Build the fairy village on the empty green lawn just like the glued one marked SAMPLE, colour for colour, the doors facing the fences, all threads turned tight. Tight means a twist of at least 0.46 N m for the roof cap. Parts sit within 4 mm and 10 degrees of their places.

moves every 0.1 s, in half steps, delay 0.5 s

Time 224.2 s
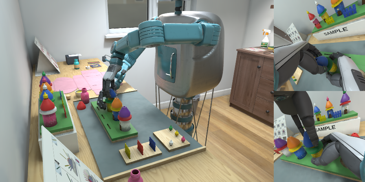C522 R467613489534550421408500461048t515516624i521579626m504579625e485588609 L467598489501600497529502596041t515482624i521427625m504426625e514525459

hold
hold
Lm501508498
hold
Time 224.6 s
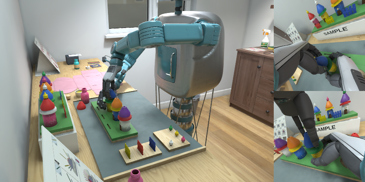C522 R468613489534550421408500461050t515514624i521579626m504579625e485588609 L467598489501600497529502596040t515482624i521427625m504426625e514525459

hold
L500496500498500499500
L499492502497500497500
hold
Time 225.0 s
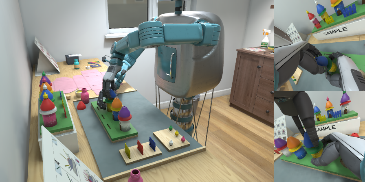C522 R467613489534550421408500461050t515514624i521579626m504579625e485588609 L467598489501600498529502596040t515481624i521427626m504426625e514525459

L499496502498500499500
hold
L500500500
hold
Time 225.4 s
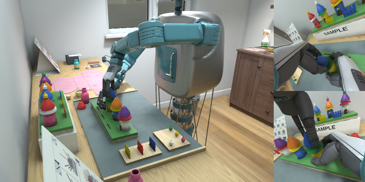C522 R467613489534550421408500461050t515514624i521579626m504579625e485588609 L467597489502600496529503596040t515482624i521427626m504426625e514525460

L500502500
R498500499 L500504497500500503500t503478495
L500506497502500504500
L501506498
R500500500 L500506500t501485497i499510498m501506498
L500506500
